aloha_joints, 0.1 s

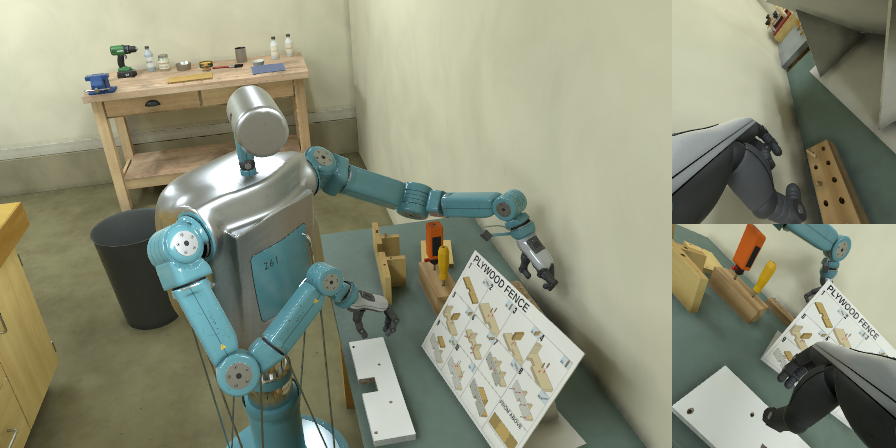R joints 35 9 -59 121 18 -87 23, 355 66 118, 3 4 -100, 66 75 5, 40, tips 15 19 124, 21 74 125, 4 75 126. L joints 56 40 -27 66 51 -69 -22, 627 417 147, 2 18 -98, -93 37 5, 28, tips 15 -16 110, 16 -75 107, 6 -44 73. Torso joints 331. Base. Camera 1044 -877 1055, -56 68 -47, 79 60 -8
[0.979, 0.706, -0.470, 1.150, 0.884, -1.208, -0.390, 0.30, 0.015, -0.016, 0.110, 0.016, -0.075, 0.107, 0.006, -0.044, 0.073, 0.612, 0.160, -1.034, 2.109, 0.322, -1.522, 0.404, 0.42, 0.015, 0.019, 0.124, 0.021, 0.074, 0.125, 0.004, 0.075, 0.126, 0.331, 0.000, 0.000, 0.000]

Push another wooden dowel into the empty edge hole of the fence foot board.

[0.980, 0.649, -0.486, 1.104, 0.815, -1.142, -0.324, 0.28, 0.015, -0.016, 0.108, 0.016, -0.074, 0.107, 0.006, -0.044, 0.072, 0.612, 0.160, -1.033, 2.109, 0.323, -1.521, 0.403, 0.42, 0.015, 0.019, 0.124, 0.021, 0.074, 0.125, 0.004, 0.075, 0.125, 0.331, 0.000, 0.000, 0.000]
